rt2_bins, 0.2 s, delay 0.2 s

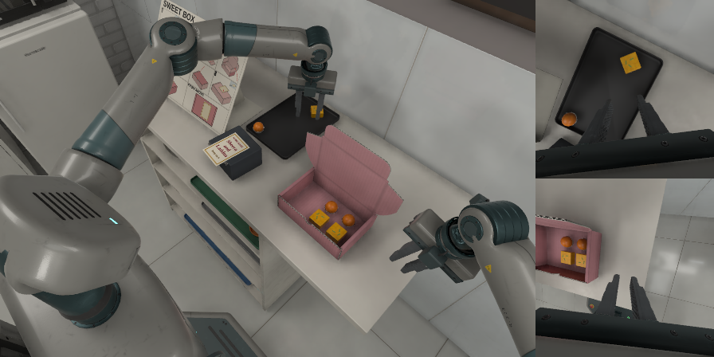R 542 -251 112, 0 26 -97, -1 -97 -26, 22. L 770 227 79, 11 9 -99, 56 -83 -1, 50. Camera 128 -266 819, 41 43 -80, 72 -69 0

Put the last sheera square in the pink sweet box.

0 128 128 128 128 128 128 211 143 133 127 127 128 138 156
